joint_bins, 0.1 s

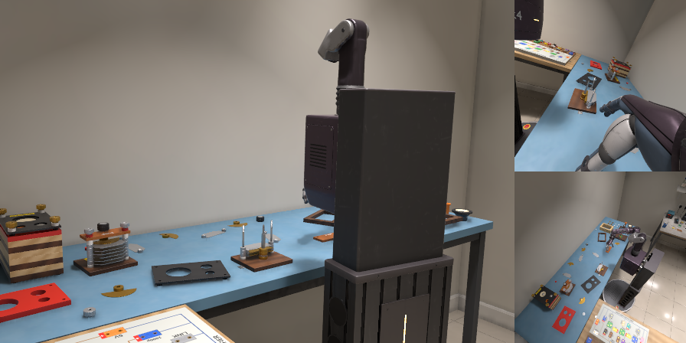R joints 70 68 -77 116 122 -64 -35, 357 -147 150, -32 15 -93, 21 97 9, 81, tips 12 -10 103, 20 89 104, 5 89 105, -8 34 55, -18 32 50. Torso joints 645. Base. Camera -835 681 455, 88 -44 -15, -45 -89 1

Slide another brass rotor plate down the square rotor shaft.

128 128 128 128 128 128 128 255 128 128 128 128 128 128 128 128 128 128 128 128 128 128 128 128 131 126 122
